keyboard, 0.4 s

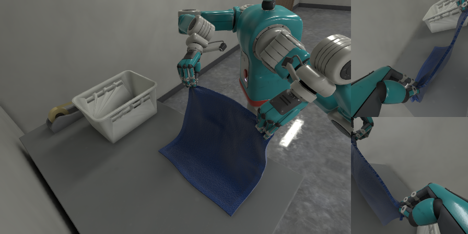R 12 303 472, -1 91 -41, -54 -35 -76, 0, tips 11 21 81, 14 28 81, 3 27 82, -8 28 80, -18 30 72. L 145 305 302, -7 97 21, 93 -2 37, 0, tips 9 -24 83, 15 -35 83, 3 -34 83, -9 -29 81, -18 -50 72. Camera 476, -7 65 75, 99 11 0

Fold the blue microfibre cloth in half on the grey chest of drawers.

R> a16 f58 s15 k4 q2 j2 L> a6 f60 s13 k3 q2 l1 little 0 1 0
